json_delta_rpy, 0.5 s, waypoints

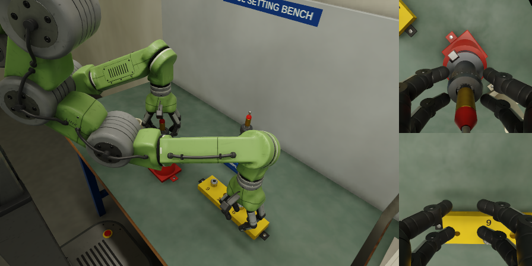R 316 -481 104, 0 0 -100, 0 100 0, 28, tips 19 -22 147, 18 21 147, -18 22 146, -18 -21 147. L 334 -131 184, 0 1 -100, -73 69 0, 38, tips 18 27 146, 18 -27 146, -18 -27 146, -18 27 146. Base. Camera -67 -663 712, 58 53 -62, 70 -71 5

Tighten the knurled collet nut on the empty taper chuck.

{"right": {"position": {"x": 0.0, "y": 0.0, "z": -0.1}, "thumb": {"thumb_x": 0.0, "thumb_y": -0.9, "thumb_z": 0.0}, "index": {"index_x": 0.0, "index_y": 0.5, "index_z": 0.0}, "middle": {"middle_x": 0.0, "middle_y": -0.4, "middle_z": 0.1}, "ring": {"ring_x": 0.0, "ring_y": -0.1, "ring_z": -0.6}}, "left": {"position": {"x": 0.3, "y": 0.3, "z": -0.9}, "rotation": {"roll": -0.1, "pitch": 0.1, "yaw": 33.7}, "grip": 0.17, "thumb": {"thumb_x": 0.0, "thumb_y": -6.7, "thumb_z": -1.0}, "index": {"index_x": 0.0, "index_y": 9.7, "index_z": -2.0}, "middle": {"middle_x": 0.0, "middle_y": 9.6, "middle_z": -2.0}, "ring": {"ring_x": 0.0, "ring_y": -9.7, "ring_z": -2.0}}}
